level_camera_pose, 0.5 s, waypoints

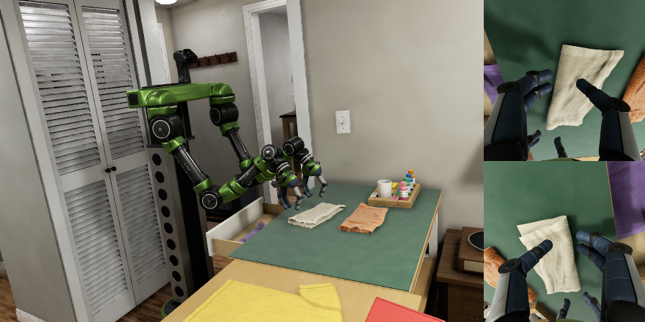R 145 546 1485, 5 100 -6, -63 7 77, 36, tips 0 -27 145, 12 26 146, -12 26 146. L 265 546 1605, 6 100 -5, 81 -7 -58, 36, tips 0 27 146, 12 -26 147, -12 -26 146. Base. Camera 1437, -3 22 98, 99 12 0
R536637621505600494437507577036t500500500i500500500m500500500 L566636651506600495581493442036t500500500i500500500m500500500 B500500500

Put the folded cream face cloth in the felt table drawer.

R536637620505600495437507577036 L566636650506600496581493442037i500499500 B500509500
